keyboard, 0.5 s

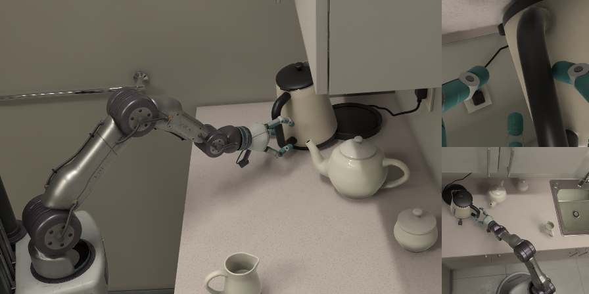R 89 820 1304, 81 32 50, -18 -67 72, 57, tips 0 -32 124, 35 20 123, -30 17 123. Camera 913, -5 54 84, 100 9 0

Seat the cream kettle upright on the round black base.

> a27 r7 s11 k4 q3 l10 z4 index -1 0 0
